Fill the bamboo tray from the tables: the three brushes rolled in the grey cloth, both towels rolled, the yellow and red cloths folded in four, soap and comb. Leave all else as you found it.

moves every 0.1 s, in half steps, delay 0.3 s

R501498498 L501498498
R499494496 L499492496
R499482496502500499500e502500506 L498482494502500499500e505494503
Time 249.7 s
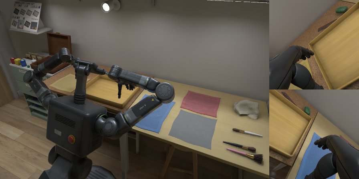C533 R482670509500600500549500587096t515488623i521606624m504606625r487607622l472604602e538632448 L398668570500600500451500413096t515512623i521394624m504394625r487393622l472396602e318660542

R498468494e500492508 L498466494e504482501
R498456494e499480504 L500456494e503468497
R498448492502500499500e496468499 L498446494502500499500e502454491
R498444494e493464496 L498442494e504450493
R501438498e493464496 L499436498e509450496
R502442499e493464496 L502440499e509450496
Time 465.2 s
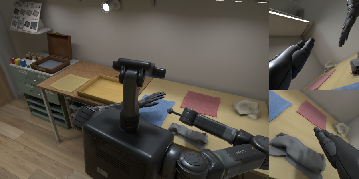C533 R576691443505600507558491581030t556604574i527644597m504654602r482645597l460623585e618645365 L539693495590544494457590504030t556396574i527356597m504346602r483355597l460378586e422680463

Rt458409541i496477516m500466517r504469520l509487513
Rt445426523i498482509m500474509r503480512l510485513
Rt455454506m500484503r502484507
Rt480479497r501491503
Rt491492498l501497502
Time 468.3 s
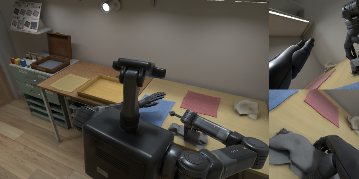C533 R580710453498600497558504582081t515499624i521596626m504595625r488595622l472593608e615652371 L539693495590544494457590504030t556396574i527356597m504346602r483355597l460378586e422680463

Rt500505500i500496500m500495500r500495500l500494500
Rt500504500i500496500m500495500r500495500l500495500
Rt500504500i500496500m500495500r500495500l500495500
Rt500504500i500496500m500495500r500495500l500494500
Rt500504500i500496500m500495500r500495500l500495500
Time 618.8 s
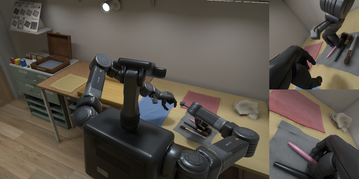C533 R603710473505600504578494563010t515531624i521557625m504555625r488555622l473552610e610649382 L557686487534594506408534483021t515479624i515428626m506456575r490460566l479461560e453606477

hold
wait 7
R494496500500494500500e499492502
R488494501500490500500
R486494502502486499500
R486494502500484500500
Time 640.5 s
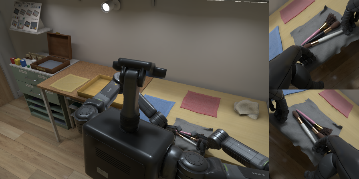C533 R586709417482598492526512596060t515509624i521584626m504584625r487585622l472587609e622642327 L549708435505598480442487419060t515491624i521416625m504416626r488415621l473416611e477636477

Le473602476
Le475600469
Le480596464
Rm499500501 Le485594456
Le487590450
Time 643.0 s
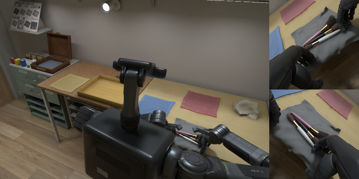C533 R589708422481598491526514596050t515514624i521579626m504580625r487580622l473582609e623642332 L549706435505598480442486419050t515486625i521421625m504420626r488421621l472418609e468691455

R494470491 L498474499
R494470493 L498474499
R496480491507500496500 L496482499509500496500
R493494489520500489500 L493496498523500492500
R494506485530502482500 L491506498532500490500
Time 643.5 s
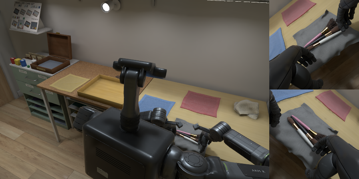C533 R589702422481598491526514596050t515514624i521579626m504580625r487580622l473582609e623639331 L549702434505598480442486419050t515486625i521421625m504420626r488421621l472418609e470688457

R492508486534502481500 L491510498536500489500
R492510486534502481500 L493510498538500486500
R493510487534502479500 L493510498538500486500
R495510487536502478500 L493510498538500486500e495494505
R495510487536500478500 L492512500538500486500
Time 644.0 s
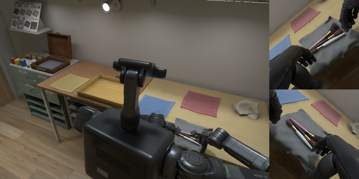C533 R588701420491599508527495596050t515514624i521579626m504580625r487580622l473582609e621641323 L548701435511599498442505419050t515486625i521421625m504420626r488420621l472418609e470687458

R495510487534500481500 L492512500538500486500
R495512487534500479500 L491514498536500489500
R496514491534502481500 L493516498534500487500
R497520495533500483500 L498520499532500488500e490522484
R498524501529500486500 L498526501529500486500e481532476
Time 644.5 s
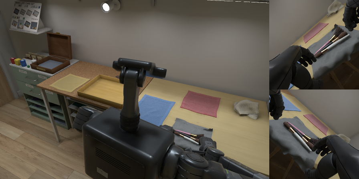C533 R587704417510592539524460589050t515514624i521579626m504580625r487580622l473582609e618647313 L547704436525591533445541427050t515486625i521421625m504420626r488420621l472418609e469687459

R498524501529500484500 L498528501528500487500e481532476
R498524501529500484500 L498528501528500487500e484526477
R498526501529500486500 L499526498528500487500e483526473
R500528500529500486500 L499528498529500486500e480530470
R498528501529500486500 L499528498529500486500e477532467
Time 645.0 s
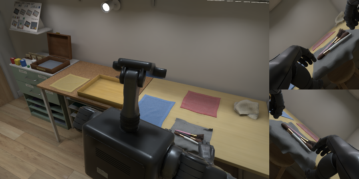C533 R588710417522576561517436575050t515514624i521579626m504580625r487580622l473582609e616656313 L547709437534576555451564441050t515486625i521421625m504420626r488420621l472418609e465693454

R498520501522500490500 L498522501522500488500e481524474
R496508501511498495500
R498500501
L498498501500500500500
hold
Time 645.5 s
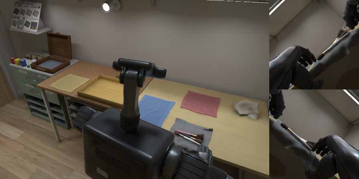C533 R588715417529559575510420559050t515514624i521579626m504580625r487580622l473582609e614664316 L547715437541560569459580456050t515486625i521421625m504420626r488420621l472418609e461699448

hold
hold
R499498502
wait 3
R502498508 L506500507500502500500
R506498515 L513500511e495504497
R509500520500498500500 L517500516499502498500e492508494
R509500520501498502500 L514500515e492508492
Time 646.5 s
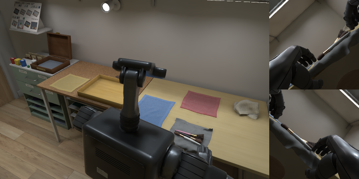C533 R588715417529558576509419559050t515514624i521579626m504580625r487580622l473582609e614664316 L547715437542558570459580457050t515486625i521421625m504420626r488420621l472418609e461699448

R506498517 L512498515e496502499
R504496514 L507498513
R505498511 L505498511
R505498511 L503498512
R505496511e505496511 L505496511
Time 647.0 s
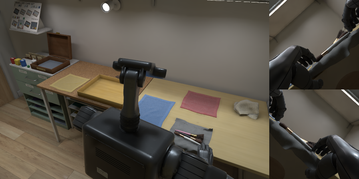C533 R590715422527558576509419558050t515514624i521579626m504580625r487580622l473582609e614664318 L551715440543558569459581457050t515486625i521421625m504420626r488420621l472418609e459700447

R503496512 L505496511
R502494506 L502494506
R498492499 L498492501
R497488495 L495490495
R495488495 L495490495
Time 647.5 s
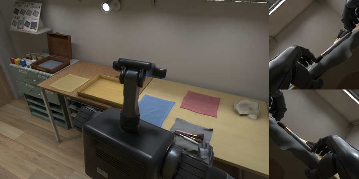C533 R592715425527558576509419558050t515514624i521579626m504580625r487580622l473582609e615664320 L553715443543558569459581457050t515486625i521421625m504420626r488420621l472418609e460699448

R497488497 L497488497
R498486499 L498486499
R498482501t500501500 L498484499
R498482501 L498484501
R498484501 L498484501
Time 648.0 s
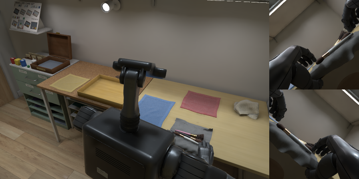C533 R591713424527558576509419558051t515514624i521579626m504580625r487580622l473582609e615663319 L552713442543558569459581457050t515486625i521421625m504420626r488420621l472418609e460699448

R498484501 L498484501
R498484501t500501500 L498484501
R498484501 L498484501e506492507
R498484501t500502500 L498484501
R498484501 L499484498
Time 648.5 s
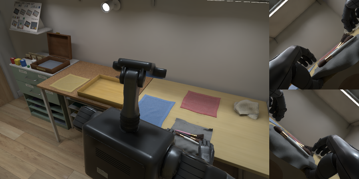C533 R591710424527558576509419558051t515514624i521579626m504580625r487580622l473582609e616661318 L552709442543558569459581457050t515486625i521421625m504420626r488420621l472418609e460699449

L499490498
R498494501 L498494501
hold
hold
hold
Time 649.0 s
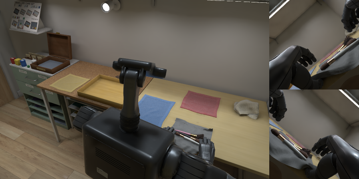C533 R591706423527558576509419558050t515515624i521579626m504580625r487580622l473582609e616660317 L552706442543558569459581457050t515486625i521421625m504420626r488420621l472418609e461697450

hold
Rt500500501
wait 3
R500500500t500505499i500495500m500496500r500495500l500497500 L498500499t500495500i500504501m500505500r500504500l500503500
R498502499m500495500l500496500 L497502497t500494500m500506500r500505500l500504500
R497504497t500506499i500495500r500495500l500496500 L497504497t500494500i500505500r500505500l500504500
R497504497i500494500m500495500r500495500l500496500 L497504497t500495500i500507500m500506500r500505500l500504500
R497504497t500504500i500494500m500496500r500495500l500496500 L497504497t500495500i500507500m500506500r500505500l500504500
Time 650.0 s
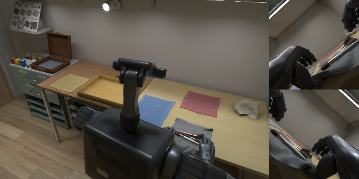C533 R591706423527558576509419558046t515516625i521577626m504578625r487578622l473581609e616660317 L552706442543558569459581457047t515484625i521422626m504423626r488422622l472420609e461697450

R497504497t500503500i500494500m500495500r500495500l500496500 L497504497t500495500i500506500m500506500r500505500l500504500
R495504497t500503500i500494500m500496500r500495500l500496500 L497504497t500495500i500507500m500506500r500505500l500504500
R495504497t500504500i500494500m500496500r500495500l500496500 L497504497t500495500i500507500m500506500r500505500l500504500
R495504497i500494500m500496500r500495500l500496500 L497504497t500495500i500507500m500506500r500505500l500505500
R497504497t500504500i500494500m500496500r500495500l500496500 L497504497t500495500i500507500m500506500r500505500l500505500
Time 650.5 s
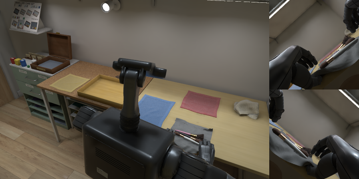C533 R590708422527558576509419558031t515523624i521568626m504570625r487570622l473574609e616660317 L552708441543558569459581457028t515476625i521433626m504432626r488431621l472426609e460698449

R497504497t500504500i500494500m500496500r500495500l500495500 L497504497t500495500i500507500m500506500r500505500l500505500
R497504497t500504500i500494500m500496500r500495500l500495500 L497504497t500495500i500507500m500506500r500505500l500506500
Rt500504500i500494500m500496500r500495500l500495500 L497504497t500494499i500508499m500506499r500505500l500506500
R497502497t500504500i500494499m500495500r500495500l500495500 L497504497t500494499i500508499m500506499r500505500l500506500
R497504497t499504500i500493499m500495500r500495500l500495500 L497504497t500495500i500507499m500506500r500505500l501506500
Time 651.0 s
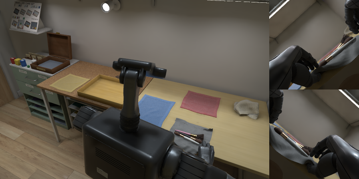C533 R590709421528558576509419558018t515528624i521559626m504564625r487562622l473567609e615661316 L551709440543558569459581457011t515468625i521443626m504442626r488438622l472434609e460699448

R497504497t499505500i500494499m500495500r500495500l500495500 L497504497i500505499m500505500r500505500l501506500
R495504497t500505500m500495500r500495500l500495500 L497504497t500496500i500504499m500505500r500505500l500506500
R495504497t500505500i500496499m500495500r500495500l500495500 Lt500494500m500505500r500505500l500506500
Rt500505500m500495500r500494500l500495500 L498502499t500493500r500505500l500506500
Rt500505500m500495500r500494500l500494500 Lt500492500r500505500l500506500
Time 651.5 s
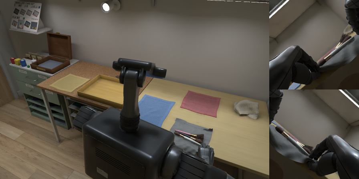C533 R590710421527558576509419558005t515534624i521550625m504558625r487555622l473560609e615661316 L551710439543558569459581457000t515464625i521450626m504449625r488445622l473442610e460699447

Rt500507500m500495500l500494500 Lt501492498m500502499r500504500
Rt500508499m500494499l500494500 L498498501t502485495i499509497m500504498
Rt500506499i499499500m500499499 Li499508497
Rt501512496i499495498m500497498 Lt501484495i499509497
Ri499494498 Lt501483495
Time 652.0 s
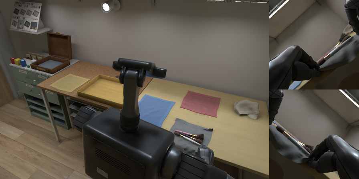C533 R589711420527558576509419558000t515537626i522551625m504551626r487547622l473551610e615662316 L551711439543558569459581457000t514462626i521450626m504452626r488452622l472451610e460700447

Rt501512496 Lt502482494i499510496
Ri499493498m501496499 Lt502481494m501504497
Rt501512496i499492497 Lt502480493i498510496
Rt501514496i499491497 Lt502479493i498510496m501505497
Rt501515495m500497498 Lt502478492
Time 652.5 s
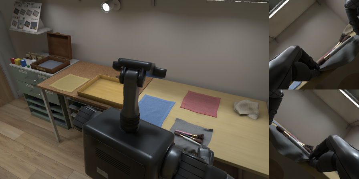C533 R589711420527558576509419558000t515539625i521552626m504550625r487547622l473549610e615662316 L551711439543558569459581457000t514461626i522451625m503453626r488453622l472451610e460700447

Rt502516494i499490496m500496498 Lt503477491i498511495
Lt503477491m501506497
Rt501512496i500492497m500497499
Rt501511497
Lt503477492i498512495
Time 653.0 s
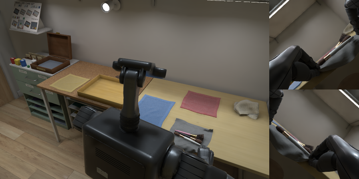C533 R589711420527558576509419558000t515539625i521552626m504550625r487547622l473549610e615662316 L551711439543558569459581457000t514461626i522451625m504452626r488453622l472451610e460700447

hold
hold
R503492505494500502500 L500490506494500502500
R507484511489500505500 L503482510487500505500
R510476514485500506500t501510497 L504476514486500508500
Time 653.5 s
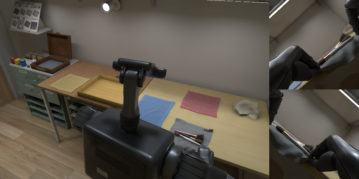C533 R589711420527558576509419558000t515540625i522552626m504550626r487547622l473549610e615662316 L551711439543558569459581457000t514460626i523450625m505452626r488453622l472451610e460700447

R510474516485500506500 L504476515486502508500e506488515
R513474517485502506500 L504478515485502506500e506486517
R508478514486500508500t501513496 L504478515485500506500
R507478513485500506500t501512496 L504478514485500506500
R507478511485500506500 L504476514484500508500
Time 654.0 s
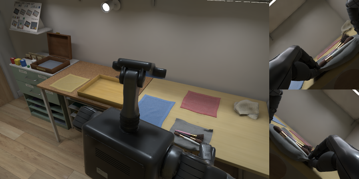C533 R591707423524568569514427567000t515539626i522551626m504548625r487547622l473549610e616656315 L552706441540568561455573449000t514460626i523450625m505452626r488453622l472451610e460698450

R508480514480500509500 L505478517480500509500
R509484518472500513500 L507482521474500513500
R510484522469500514500 L508484525469500514500
R510486522469500514500 L508484525469500514500e516484514
R512486522469500514500 L508484525469500514500
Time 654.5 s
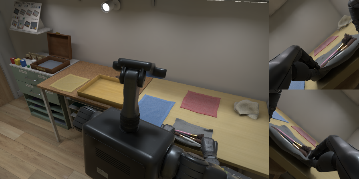C533 R593704425519578559518438576000t515539625i522551626m504548625r487547622l473549610e618652315 L553702445535578551450562439000t514460626i523450626m505452626r488453622l472451610e462696452

R511486520469500514500 L510482524469500514500
R509486520469500514500e512468538 L510484524469500514500
R509488520469500514500e512464545 L510484524471500514500
R509488520469502514500 L508486525471500514500
R509488518471502514500 L508486523471500514500
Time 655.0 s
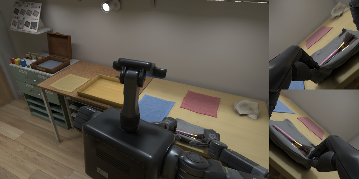C533 R597701430507594534525466591000t515539625i522551626m504548625r487547622l473549610e621645323 L556699450522594525443534425000t514459626i523450626m505452626r488453622l472451610e466692455

R503490512480500509500 L504488514480500509500
hold
R498498499
L498498499
hold
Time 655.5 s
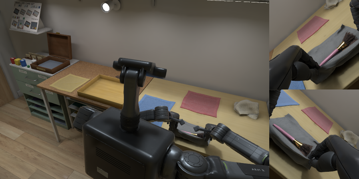C533 R598699433498599515527486595000t515539625i522551626m504548625r487547622l473549610e623639331 L558697454513599507441513420000t514459626i523450626m505452626r488453622l472451610e471689456

hold
hold
hold
R503496503491500504500 L499496504493500504500e504482515
R506496509482500509500 L501496512484500508500e505468528
R510494514476500510500 L503494518478500510500e507458533
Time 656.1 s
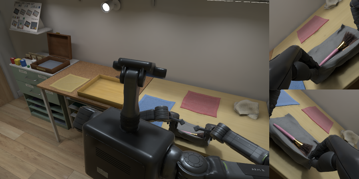C533 R598699433498599515527486595000t515539625i522551626m504548625r487547622l473549610e623639331 L558697454513599507441513420000t514459626i523450626m505452626r488453622l472451610e471689456

R508496514476500510500 L503498518476500510500e506462530
R509496512478500510500 L502496516476500510500e509472520
R509496510478500510500t501512496 L500496516476500510500e511480512
R511494510478500510500 L500496516476500510500e509478512
R509494512478500510500t501514495i498491497 L500496516480500509500e507470519
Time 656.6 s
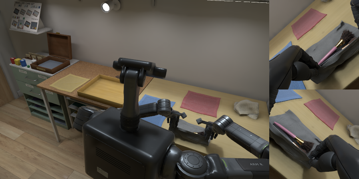C533 R600699435490600499528503596000t515539625i522552626m504548625r487547622l473549610e623636337 L558697456505600492441497420000t514459626i523450626m505452626r488453622l472451610e472682462

R508496506485500506500t501515495i498490497m501497499 L499496513487500507500e504476515
Rt501516494i498488496m501497498 L497496505495500503500
R501496498t501517493i499487495m501496498
Rt502519493i499486495
hold
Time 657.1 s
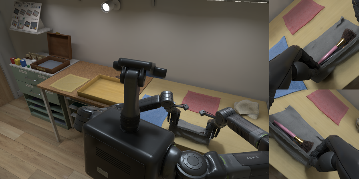C533 R602698437482597483526521594000t515541625i521553626m504549625r487547622l473549610e623633346 L559697459497597476442479422000t514458625i523450626m504451626r488453622l472451610e474676466

hold
Rm500495497
R502500501496502501500 L499500504496500501500
R506500507491502504500 L501504510491500504500e503488505
R507502513485500506500 L504506515486500508500e507480511
R508502516481500507500 L505506517484500508500e509476510
